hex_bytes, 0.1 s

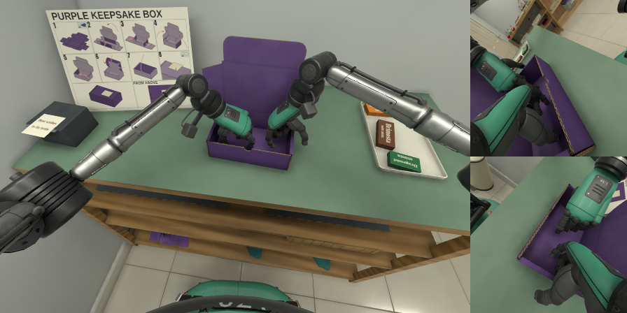R 151 436 387, 41 91 -10, -88 42 24, 50, tips 16 4 124, 15 94 124, 6 44 74, -10 40 66, -22 39 60. L 4 453 401, 1 98 19, -98 -3 18, 35, tips 15 -13 124, 15 -83 125, 6 -44 75, -10 -40 66, -21 -39 60. Base. Head 3 47. Camera 471, 0 79 61, 100 0 0

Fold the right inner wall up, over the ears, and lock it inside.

7E97CD78073C8047FD59A8008008007FA7F38048008008008008008008008008008008008008008008009798008008007F380C7FF800800800800800800800800800800800800800800
